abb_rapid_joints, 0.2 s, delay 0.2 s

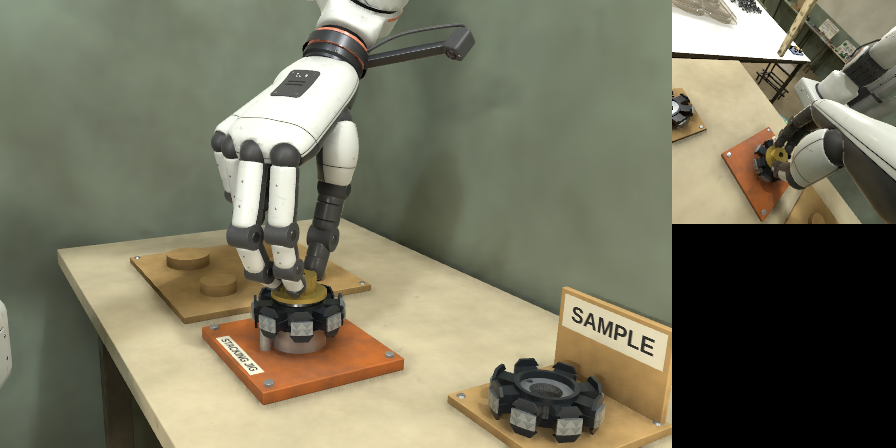R joints -34 26 100 -43 110 135, 437 195 86, 0 -1 -100, -69 -73 1, 22, tips 21 45 176, 34 89 177, 9 89 177, -14 59 80, -31 59 73. Torso joints 467. Camera 374 -414 290, 15 95 -26, 99 -15 2
MoveAbsJ [-34.2,26.3,99.7,-43.4,110.3,134.5], vmax, fine, tool0;
g_MoveTo 22.5;
Set_thumb [21.2,45.0,176.2];
Set_index [33.5,88.8,177.5];
Set_middle [9.0,88.6,177.4];
Set_ring [-14.4,59.3,80.0];
Set_little [-30.9,59.1,72.6];
Set_torso [466.7];

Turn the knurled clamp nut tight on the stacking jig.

MoveAbsJ [-22.9,27.3,98.2,-21.7,108.8,163.0], vmax, fine, tool0;
g_MoveTo 9.4;
Set_thumb [21.3,44.0,176.1];
Set_index [33.6,89.0,178.4];
Set_middle [9.1,88.7,178.2];
Set_ring [-14.5,59.1,79.8];
Set_little [-30.3,59.0,72.6];
